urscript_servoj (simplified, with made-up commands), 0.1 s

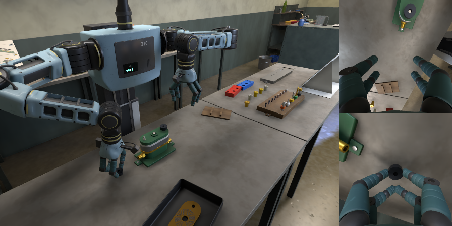R joints 92 76 -117 132 -105 77 -66, 315 -281 35, -9 -6 -99, 57 -82 0, 21, tips 19 -18 130, 19 19 130, -19 5 127, -19 -5 126. L joints 92 36 -84 128 -84 95 -74, 329 71 190, 0 0 -100, -97 -25 -1, 69, tips 18 42 131, 19 -42 131, -19 -43 131, -19 42 131. Torso joints 734. Base. Camera 834 -503 554, -63 60 -49, 70 72 -2
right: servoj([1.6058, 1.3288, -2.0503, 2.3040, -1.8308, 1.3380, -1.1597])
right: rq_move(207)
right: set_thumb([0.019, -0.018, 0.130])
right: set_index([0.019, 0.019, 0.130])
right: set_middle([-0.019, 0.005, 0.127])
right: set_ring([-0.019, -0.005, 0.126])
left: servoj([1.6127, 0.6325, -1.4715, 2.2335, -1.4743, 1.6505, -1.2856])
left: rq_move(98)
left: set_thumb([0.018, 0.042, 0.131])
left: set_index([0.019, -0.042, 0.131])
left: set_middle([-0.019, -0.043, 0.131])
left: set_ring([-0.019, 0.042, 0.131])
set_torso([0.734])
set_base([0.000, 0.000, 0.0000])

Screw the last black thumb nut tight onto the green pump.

right: servoj([1.6859, 1.3783, -1.9721, 2.3646, -1.7232, 1.4544, -1.1846])
right: rq_move(241)
right: set_thumb([0.019, 0.003, 0.121])
right: set_index([0.019, -0.015, 0.112])
right: set_middle([-0.019, -0.015, 0.115])
right: set_ring([-0.019, 0.014, 0.114])
left: set_thumb([0.018, 0.043, 0.131])
left: set_index([0.019, -0.043, 0.131])
left: set_ring([-0.019, 0.043, 0.131])
